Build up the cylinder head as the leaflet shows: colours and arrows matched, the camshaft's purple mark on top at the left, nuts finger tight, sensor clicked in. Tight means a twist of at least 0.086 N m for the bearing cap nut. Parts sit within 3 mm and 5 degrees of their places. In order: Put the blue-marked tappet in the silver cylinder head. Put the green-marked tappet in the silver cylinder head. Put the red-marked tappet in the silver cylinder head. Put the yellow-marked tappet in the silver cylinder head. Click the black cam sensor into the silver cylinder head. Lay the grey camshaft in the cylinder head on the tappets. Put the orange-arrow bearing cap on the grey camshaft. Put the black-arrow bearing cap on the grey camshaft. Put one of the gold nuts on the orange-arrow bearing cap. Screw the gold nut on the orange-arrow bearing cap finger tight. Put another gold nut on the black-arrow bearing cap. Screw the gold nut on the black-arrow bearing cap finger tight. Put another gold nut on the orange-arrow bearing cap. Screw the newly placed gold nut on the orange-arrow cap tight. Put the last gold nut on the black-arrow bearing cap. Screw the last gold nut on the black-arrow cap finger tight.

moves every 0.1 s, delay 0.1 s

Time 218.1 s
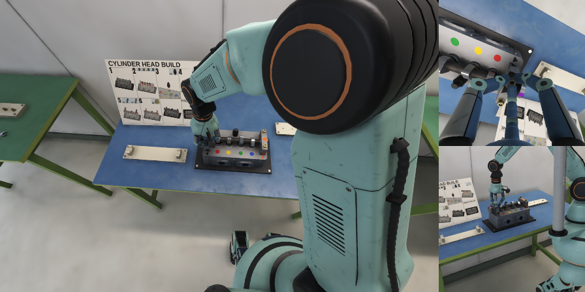C560 R491643336500600500409500541008t500488646i512505646m490506646e530524283

R499501500501557500500i490495495m508495496
R499501500501557500500
R499501500500557500500
R499501500500557500500
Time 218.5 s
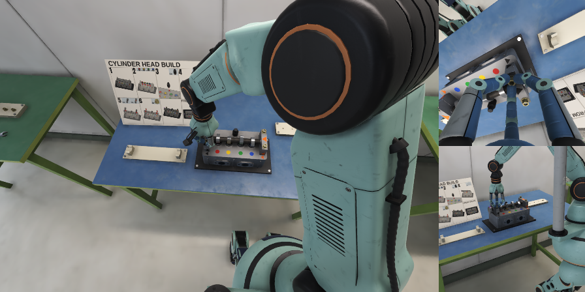C560 R491643336500600500472500596008t500488646i511505646m489506646e530524283

R500501500501556500500
R499501500501557499500
R499501501500557499500
R499501501500557500500i491495495m510495495
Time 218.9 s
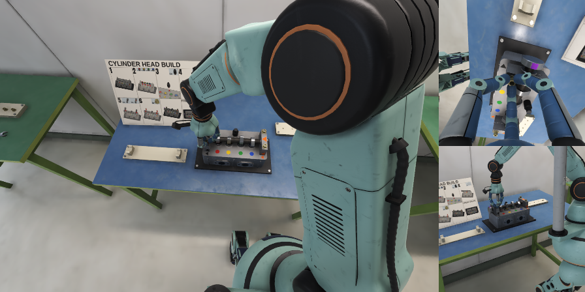C560 R491643336500600500553500585008t500488646i510506646m489506646e530524283

R500501501501557500500
R500501500501556500500
R499501500501557500500
R500501501500553499500
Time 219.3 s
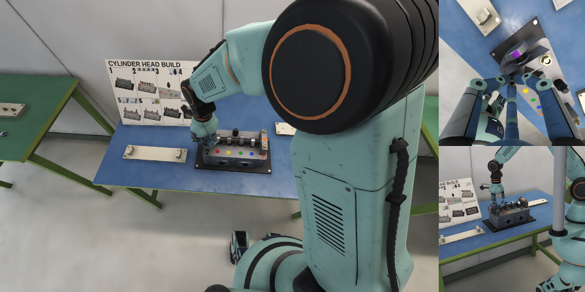C560 R491643336500600500599500514008t500488646i511506646m489506646e530523283

R500501501500532500500
R500501501500511500500
R500501500500502500500
hold
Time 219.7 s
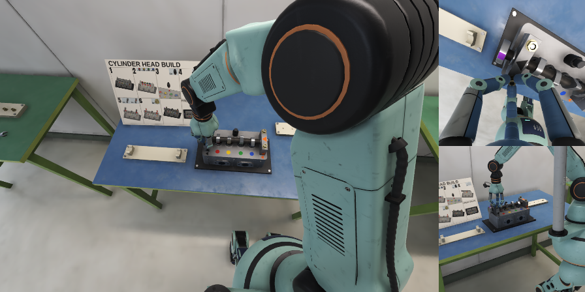C560 R491643336500600500599500485008t500488646i510506646m489506646e530524283

hold
R500500501500497500500t500506498i494495497m508496496
R500498501500491500500t500502499i498498499m503499499
R500499500500472500500t500499500i501501500m499501500
